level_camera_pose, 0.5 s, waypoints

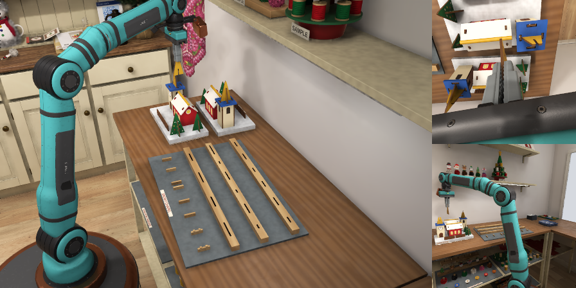R -169 605 1592, 1 100 0, -51 0 86, 3. Base. Camera 893, -1 54 84, 100 2 0
R458651648501600500449500586003 B500500500

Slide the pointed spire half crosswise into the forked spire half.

R451652664501600500461500592000
